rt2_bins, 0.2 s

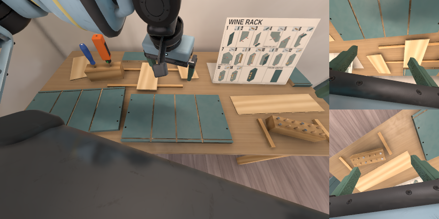R 484 -351 265, 0 0 -100, 0 100 0, 110. L 488 87 229, 32 -5 -95, 9 100 -2, 110. Base. Head 17 58. Camera 202 21 466, 51 16 -85, 30 -95 0

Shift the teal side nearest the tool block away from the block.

0 128 128 128 128 128 128 0 120 132 124 130 142 137 0 128 128 128 128 128
